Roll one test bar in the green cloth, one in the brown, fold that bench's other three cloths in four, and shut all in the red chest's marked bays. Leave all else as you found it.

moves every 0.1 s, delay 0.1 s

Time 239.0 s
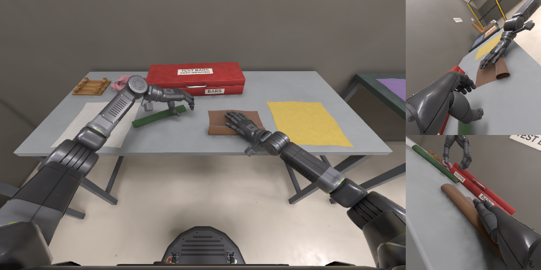C551 R539642369474588541454452575029t555604575i527643596m504653602r482645598l460623585e608603269 L478615380532594512412535468050t515486624i521421625m504420625r487420622l473418609e412589299 E500549

Rt502498501
hold
Rt503498501
Rt502499501
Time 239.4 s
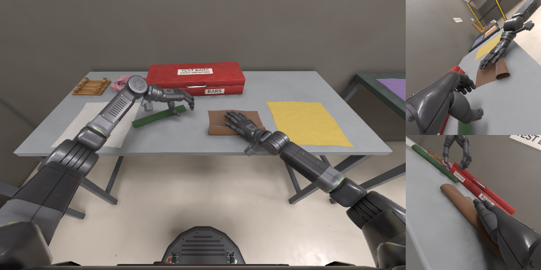C551 R538642369474588541454452575030t554604575i527643596m504653602r482645598l460623585e607603269 L478615380532594512412535468050t515486624i521421625m504420625r487420622l473418609e412589299 E500549

Rt501499501
Rt502499501
hold
hold
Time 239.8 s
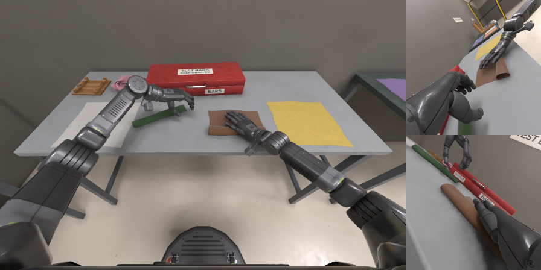C551 R538642369474588541454452575029t555604574i527643596m504653602r482645598l460623585e608603269 L478615380532594512412535468050t515486624i521421625m504420625r487420622l473418609e412589299 E500549

R500502498t502498501
R500498498t502498501
R500493499
R500488499t501499501
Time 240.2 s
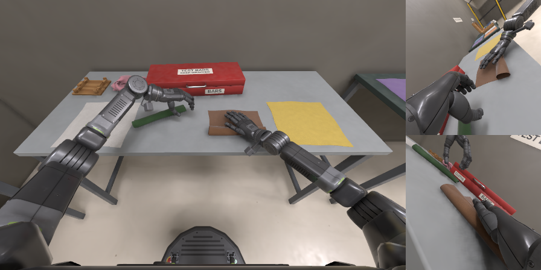C551 R539642369475588540454453575031t557603575i527643596m504653602r482645598l460623585e608603269 L478615380532594512412535468050t515486624i521421625m504420625r487420622l473418609e412589298 E500549

R500486499t499501500
R499489497t498502499
R500494492
R500497485e506500490
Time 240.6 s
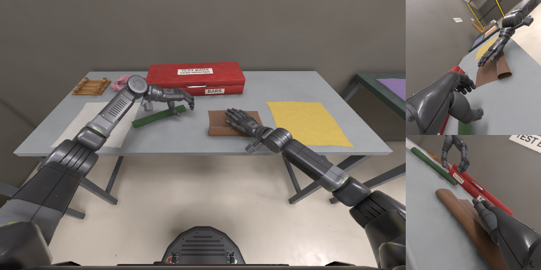C551 R538637368475588541454452575030t557603575i527643596m504653602r482645598l460623585e609602268 L478615380532594512412535468050t515486624i521421625m504420625r487420622l473418609e412589298 E500549

R500498475500501500500e508503482
R500498467t501500500
R500499464500501500500
R500499465t499500500
